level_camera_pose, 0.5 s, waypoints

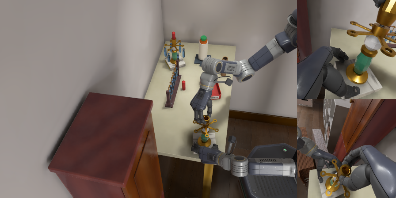R 150 1005 790, 18 96 -19, -72 -1 -69, 24, tips 15 28 124, 23 67 125, 6 67 125, -10 43 56, -22 42 51. L 147 1174 755, 0 64 77, 99 9 -7, 76, tips 19 -1 124, 24 -92 125, 8 -92 125, -10 -40 66, -22 -39 60. Base. Camera 1215, -8 73 68, 99 11 0
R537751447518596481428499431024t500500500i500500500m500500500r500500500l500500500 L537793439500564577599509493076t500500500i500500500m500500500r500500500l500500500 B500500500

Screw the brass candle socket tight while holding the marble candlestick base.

R538752447504596474401500485009t502519494i499492498m500490496 L537795439500564577599508493075t491499500m497500501
